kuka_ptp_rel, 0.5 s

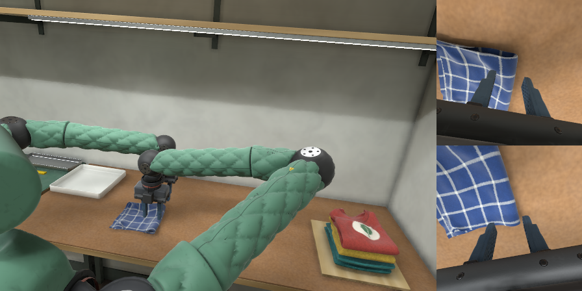R joints 114 43 -109 127 99 -77 83, 610 -110 70, 7 1 -100, -5 -100 -2, 42. L joints 104 17 -99 95 106 -85 -107, 734 -108 71, -7 2 -100, -5 -100 -1, 42. Torso joints 446. Base. Camera -256 -395 680, 93 7 -35, 11 -99 7

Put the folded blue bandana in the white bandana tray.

R: PTP_REL {A1 -2.60, A2 0.83, A3 -0.93, A4 0.65, A5 -3.30, A6 2.19, A7 0.45}
L: PTP_REL {A1 -1.80, A2 -0.54, A3 -1.11, A4 0.07, A5 -2.14, A6 0.50, A7 0.61}
